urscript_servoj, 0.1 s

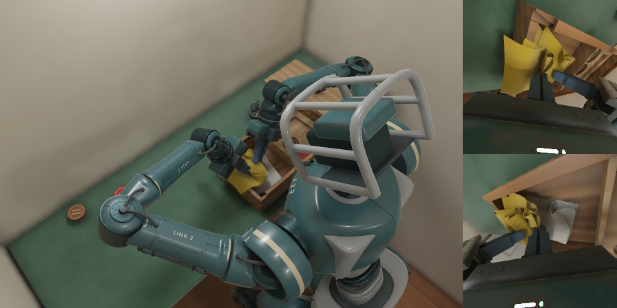R joints 84 45 -76 124 -72 73 -95, 325 -42 76, -18 51 -84, -17 -86 -48, 3. L joints 113 37 -107 120 -54 53 -105, 323 13 83, -20 -48 -85, 14 -88 46, 3. Torso joints 263. Base. Camera -132 481 1013, 45 -41 -80, -69 -72 -2
servoj([1.4574, 0.7771, -1.3240, 2.1567, -1.2544, 1.2683, -1.6642]) # right
rq_move(248) # right
servoj([1.9797, 0.6391, -1.8734, 2.1004, -0.9482, 0.9295, -1.8239]) # left
rq_move(249) # left
set_torso([0.263])
set_base([0.000, 0.000, 0.0000])

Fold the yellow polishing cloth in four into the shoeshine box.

servoj([1.4082, 0.8838, -1.3331, 2.1882, -1.2579, 1.2638, -1.7556]) # right
rq_move(244) # right
servoj([1.9530, 0.5330, -1.8993, 2.0682, -0.9926, 0.8478, -1.7723]) # left
rq_move(255) # left
